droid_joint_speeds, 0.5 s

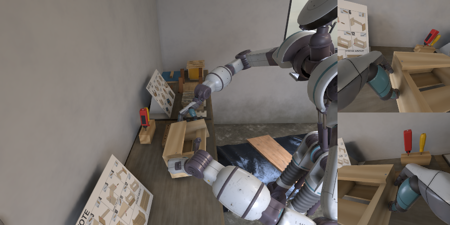R joints 62 65 -72 115 61 -34 75, 614 -171 951, -10 67 -74, 98 -6 -19, 38, tips 17 19 153, 21 99 155, 8 54 93. L joints 30 44 -24 112 62 -60 48, 628 158 950, -14 -66 -74, -99 2 17, 38, tips 18 -19 153, 21 -100 155, 9 -55 93. Torso joints 544. Base. Camera 536 945 1704, 14 -86 -49, -99 -11 -9

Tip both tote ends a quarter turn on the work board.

[0.25, -0.12, -0.07, -0.23, 0.76, -0.47, -0.26, 0.66, 0.004, -0.001, 0.001, 0.000, -0.002, 0.001, 0.000, 0.000, 0.000, 0.28, -0.05, -0.10, -0.19, 0.26, -0.50, 0.24, 0.67, 0.007, 0.002, -0.002, 0.002, 0.004, -0.002, 0.000, 0.000, 0.000, -0.003, 0.000, 0.000, 0.000]
